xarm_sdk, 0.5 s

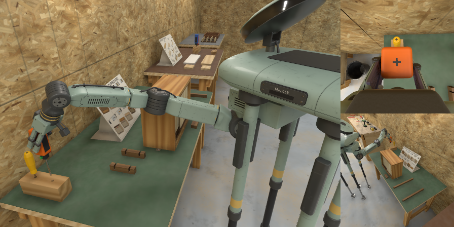R 592 701 254, 43 36 -83, 61 -79 -2, 41. Base. Camera -295 719 731, 74 -51 -45, -58 -82 -2
arm.set_servo_cartesian([592.1, 701.5, 253.7, -178.3, -33.9, 36.8])
arm.set_gripper_position(293)
base.move(0.0, 0.0, 0.0)

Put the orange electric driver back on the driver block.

arm.set_servo_cartesian([591.7, 702.1, 237.4, -178.7, -34.1, 36.8])
arm.set_gripper_position(142)
base.move(0.1, 0.0, 0.0)
